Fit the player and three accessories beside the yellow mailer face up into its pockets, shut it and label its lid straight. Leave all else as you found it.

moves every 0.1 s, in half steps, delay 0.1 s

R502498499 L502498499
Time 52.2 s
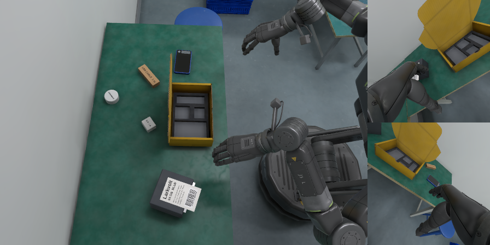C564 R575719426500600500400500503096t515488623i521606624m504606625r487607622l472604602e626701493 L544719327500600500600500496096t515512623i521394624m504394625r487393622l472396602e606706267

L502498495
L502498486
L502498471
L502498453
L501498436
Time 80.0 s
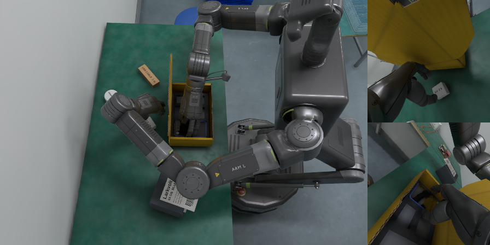C564 R511748370482598499502500400070t519533623i523618618m503618624r491540566l479539560e531718468 L475741369493599512417501444050t515486624i524421625m506421625r490460566l478461560e512713305

Rt499500501i500499501m500499500
hold
Rt500500501i499500500
Ri500502499
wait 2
Lt499510500i498503501m498503501
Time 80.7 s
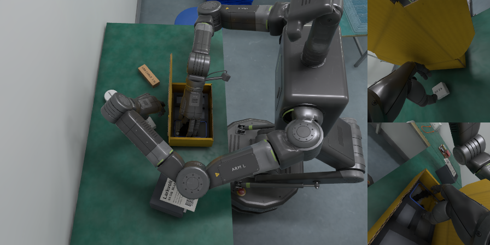C564 R511748370482598499502500400072t518531624i522620618m503617624r491540566l479539560e531718468 L475741369493599512417501444050t515486624i524421625m506421625r490460566l478461560e512713305

hold
Rt499500500 Lt499509500m498503501
Lt499506500i499505500m499504500
Li499505500m500505500
Li500505500m500505500
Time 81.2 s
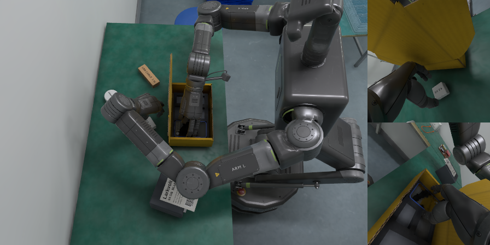C564 R511748370482598499502500400072t517531625i522620618m503617624r491540566l479539560e531718468 L475741369493599512417501444057t513499625i521427626m504427626r490460566l478461560e512713305

Li500505500m500505500
Li500506499m500505499
Li500505499m500505499
Lm500504499
hold
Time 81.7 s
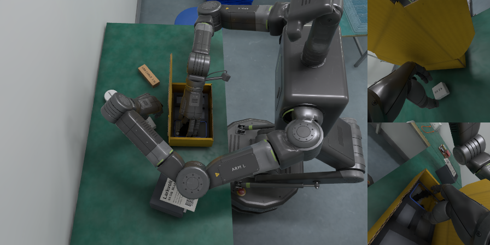C564 R511748370482598499502500400072t517531625i522620618m503617624r491540566l479539560e531718468 L475741369493599512417501444050t513499625i521435625m504435625r490460566l478461560e512713305

hold
hold
hold
L504498503
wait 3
R502494499 L501504502
R502486499 L501512502
R503470501 L504524503
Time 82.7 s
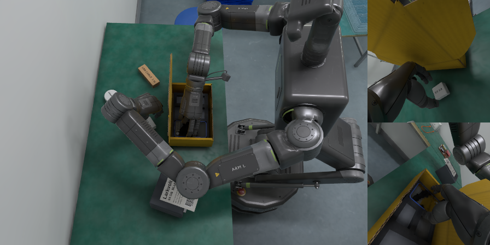C564 R511747370482598499502500400072t517531625i523620618m503617624r491540566l479539560e531718468 L475742370493599512417501444049t513499625i521435625m504435625r490460566l478461560e512714305

R503454501i501502499 L504532503
R503440501i500502499 L503536501
R501438502 L503532501
R501448502 L503522501
R503464501i500499500 L503512501
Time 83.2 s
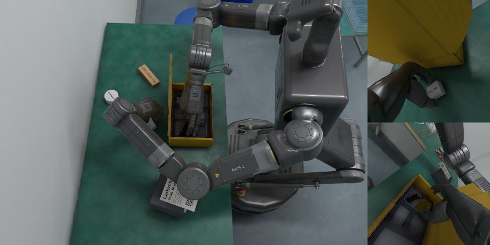C564 R511735370482598499502500400073t517531625i523621617m503617624r491540566l479539560e529711467 L476750370493599512417501444049t513499625i521435625m504435625r490460566l478461560e513717305

R502482499
R502492499
Ri500498502 L501498502
hold
hold
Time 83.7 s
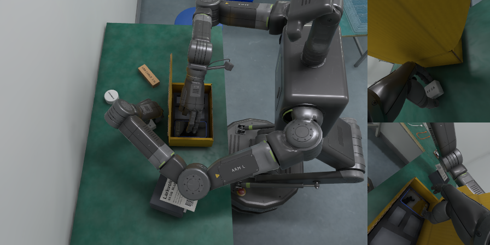C564 R511732370482598499502500400071t517532624i523619618m503617624r491540566l479539560e528710467 L476752370493599512417501444049t513499625i521435625m504435625r490460566l478461560e513718305

Ri500501499 Lt502487501i500504500m500506498
Lt502484500i500506498
Lt502486500i500506498m500506497
Ri500499501 Lt502486499i500506498m501506497
Ri500498502 Lt502484498i500506498
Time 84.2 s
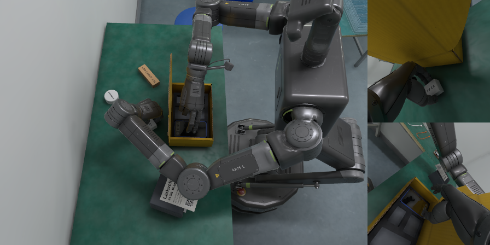C564 R511732370482598499502500400072t517531624i523620617m503617624r491540566l479539560e528710467 L475752370493599512417501444034t515489625i522439624m504440623r490460566l478461560e513718305

Ri500499501 Li500506498
Ri500501499
Lt500486499i500507498
hold
hold
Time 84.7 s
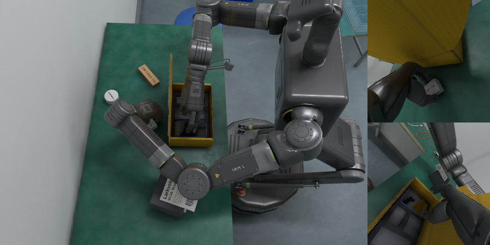C564 R511732370482598499502500400070t517531624i522616619m503617624r491540566l479539560e528710467 L475752370493599512417501444033t516488625i523439624m505440623r490460566l478461560e513718305

Ri500503499
hold
hold
R505494515t498476500i501469507m503472502 L503490501
R506490532500502500500 L503480501500496500500
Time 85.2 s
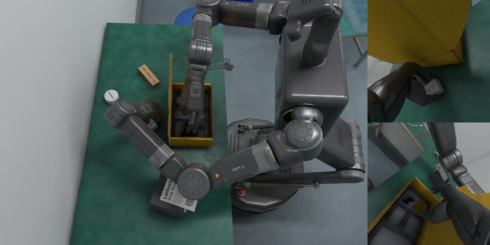C564 R511732370482598499502500400071t517530625i523617619m504615624r491540566l479539560e528710467 L475752370493599512417501444033t516488625i523439624m505440623r490460566l478461560e513718305

R508484560500504500500m502478500 L501460502500490500500
R511480583500506500500i500493500 L500440504500480500500
R511476603501506502500 L499416507500468500500
R511474612501506502500 L500398509500458500500e496460478
R510474615501506502500 L500390509500450500500
